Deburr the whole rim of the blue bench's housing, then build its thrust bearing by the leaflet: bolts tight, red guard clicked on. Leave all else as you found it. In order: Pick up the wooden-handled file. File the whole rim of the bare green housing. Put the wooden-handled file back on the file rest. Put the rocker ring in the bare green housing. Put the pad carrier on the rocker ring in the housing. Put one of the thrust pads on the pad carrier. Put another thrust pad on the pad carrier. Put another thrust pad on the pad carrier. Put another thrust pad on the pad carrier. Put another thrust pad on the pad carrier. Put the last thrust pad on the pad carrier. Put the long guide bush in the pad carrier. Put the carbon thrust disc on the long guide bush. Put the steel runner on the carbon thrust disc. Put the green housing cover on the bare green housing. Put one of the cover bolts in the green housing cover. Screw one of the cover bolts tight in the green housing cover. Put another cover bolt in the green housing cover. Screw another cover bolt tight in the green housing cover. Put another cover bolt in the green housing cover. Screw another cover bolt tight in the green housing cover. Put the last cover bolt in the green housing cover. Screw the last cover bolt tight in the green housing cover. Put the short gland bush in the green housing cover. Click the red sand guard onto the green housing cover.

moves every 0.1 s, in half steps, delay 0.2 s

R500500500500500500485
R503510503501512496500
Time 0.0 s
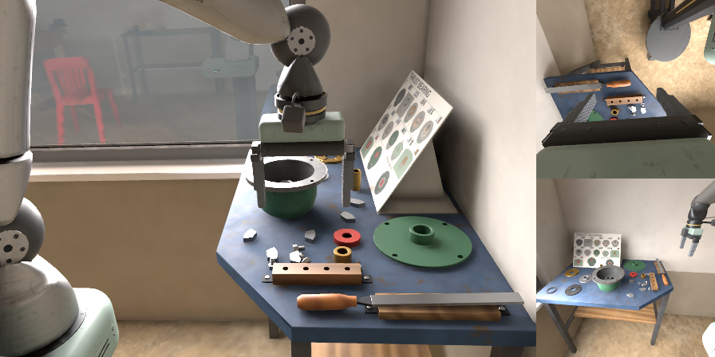C524 R509573398500600500400500508110e426479398

R509526510501532487464
R512542518501552479500
R515554521504566472483
R516562525509572469500
R516566525513574468485
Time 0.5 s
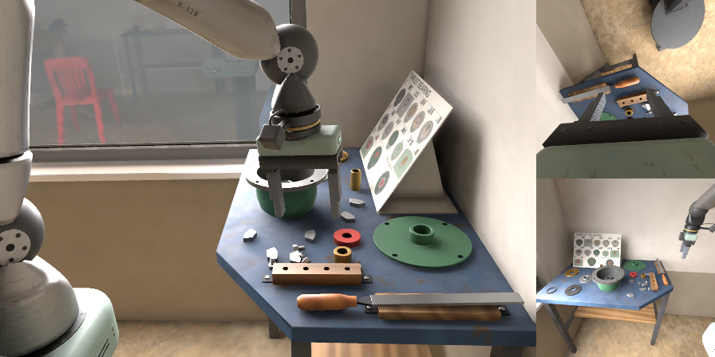C524 R512581402514599499411514543057e424479399

R518566524519572469500
R518568524523570468500
R518574524525568467500
R517578527529566468500
R515580521530560470500
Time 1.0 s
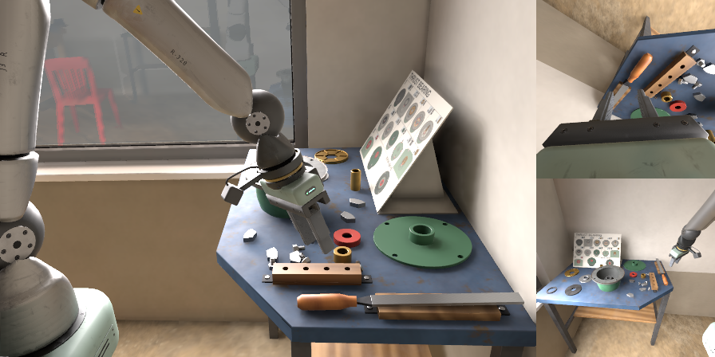C524 R517601409542591497465519592042e429483410

R511582514529552475500
R507570511523536482500
R504550507512518489500
R501530506505506495500
hold
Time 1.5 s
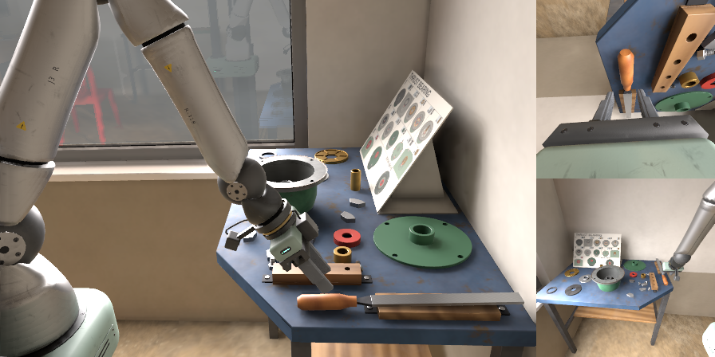C524 R519620413558581495507501600042e446490413

R500502500
hold
hold
hold
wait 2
R506518499
